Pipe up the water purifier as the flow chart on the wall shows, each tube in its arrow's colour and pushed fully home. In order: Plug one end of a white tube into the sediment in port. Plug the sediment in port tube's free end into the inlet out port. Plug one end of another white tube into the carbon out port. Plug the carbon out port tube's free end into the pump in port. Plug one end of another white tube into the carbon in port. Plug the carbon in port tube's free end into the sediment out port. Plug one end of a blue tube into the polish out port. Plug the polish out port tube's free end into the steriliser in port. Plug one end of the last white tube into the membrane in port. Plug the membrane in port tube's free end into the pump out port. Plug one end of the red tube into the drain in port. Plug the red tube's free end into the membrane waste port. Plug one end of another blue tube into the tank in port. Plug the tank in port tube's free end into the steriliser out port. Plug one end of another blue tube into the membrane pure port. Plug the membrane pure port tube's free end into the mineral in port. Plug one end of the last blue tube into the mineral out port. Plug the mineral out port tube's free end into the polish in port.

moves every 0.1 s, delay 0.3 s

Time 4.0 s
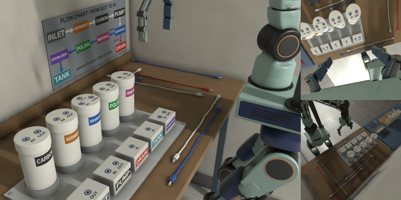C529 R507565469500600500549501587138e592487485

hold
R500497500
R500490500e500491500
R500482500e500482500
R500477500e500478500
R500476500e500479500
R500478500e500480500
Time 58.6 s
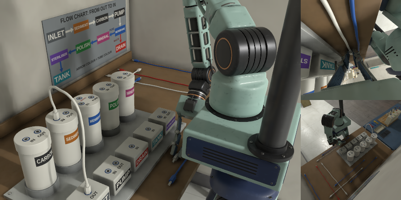C529 R525656447467570437589500453014e533521494

R494455523505499497500
R490450530505498497500
R485447536505498497500
R482448536504499497500
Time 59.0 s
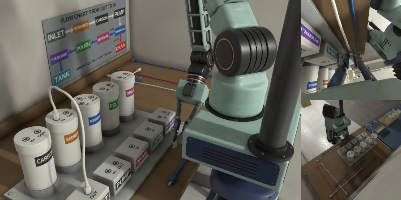C529 R525641451469575442589500454014e531506484

R477448537505499497500
R474449536505498498500
R470450535505498498500
R466452534505499497500
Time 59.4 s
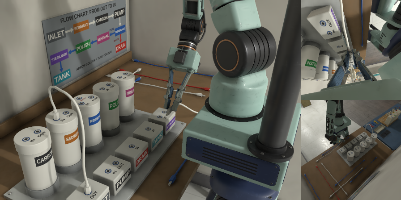C529 R518618466474581448590500455014e531487463

R462453531506499497500
R459453529507499497500
R457455527508499497500
R453456524508498497500
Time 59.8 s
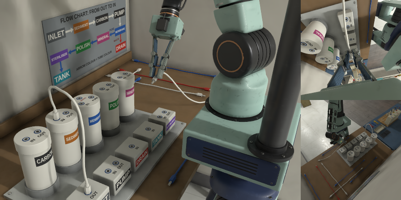C529 R505597481479586454591499458014e533479450

R449458520509498497500
R447460517510499496500
R444462513511499496500
R442465508512498496500
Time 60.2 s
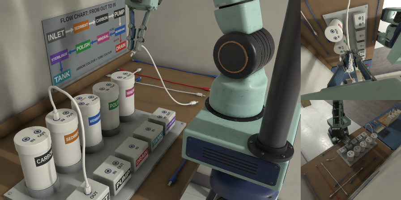C529 R486577491485592464592500460014e530478444

R440468502513498495500
R439472496514498495500
R438478489516498495500
R438482482518497494500
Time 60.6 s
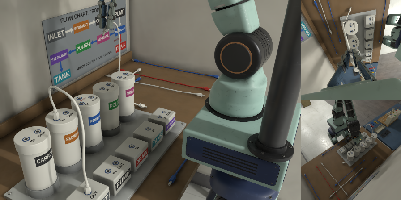C529 R462561496492598479593499462014e522480442

R440489472519497493500
R443496464519497494500
R451505456519497494500
R459512449517498495500
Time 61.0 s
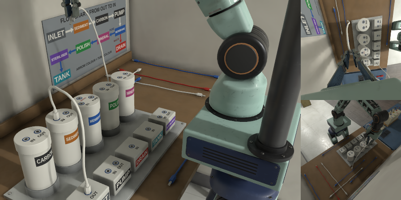C529 R436551490502600503594499465014e508487438

R469519443514498496500
R480525441512497497500
R491530441511497497500
R498533440511498497500
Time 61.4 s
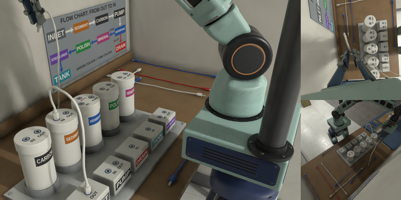C529 R416555470510595529595499468014e493496424

R504535441511498497500
R510536443511498497500
R516537446510499497500
R520538447510499496500
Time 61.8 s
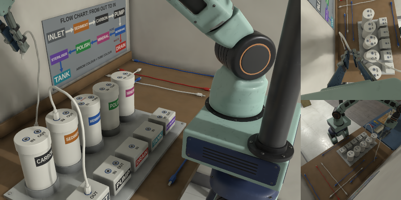C529 R413568444514588546596500471014e490500405

R521534454509499497500
R522532460508499498500
R521527468506499498500
R518524474505499498500
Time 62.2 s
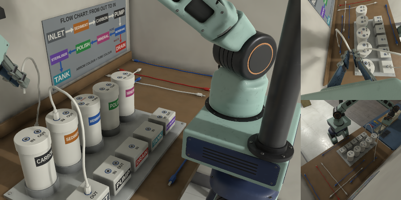C529 R420584420517578560596500474014e491504387

R511521485
R504519495
R501513500
hold
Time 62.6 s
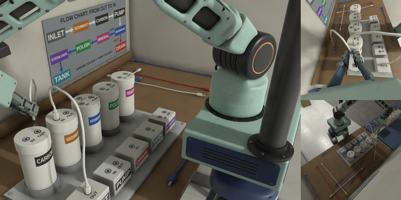C529 R428596407517572568597500475014e494509375

R500501500
R500500500500499500500
hold
hold
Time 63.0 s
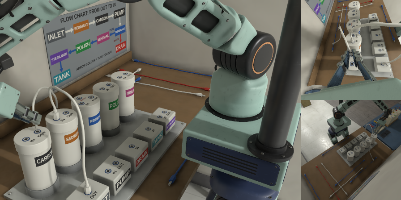C529 R428600407518572567597500475014e493511374

hold
hold
hold
hold
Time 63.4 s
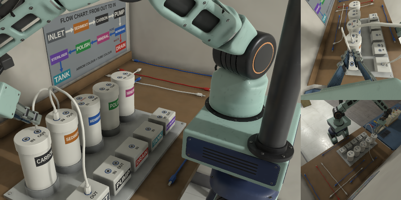C529 R428600407517572567597500476014e493511374

hold
hold
hold
hold
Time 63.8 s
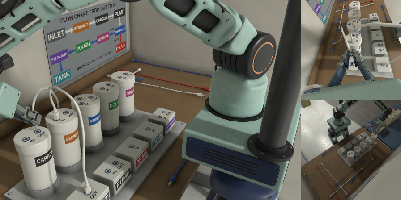C529 R428600407517572567597500476014e493511374

hold
R500502500
R500504501
R500505501500500501500
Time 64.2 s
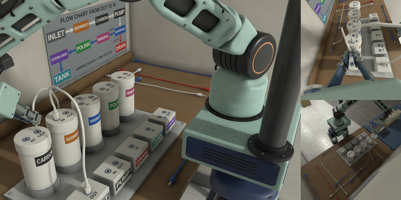C529 R428600407517572567597500476014e493511374

R500505501
R500505500
R500505500
R500505500
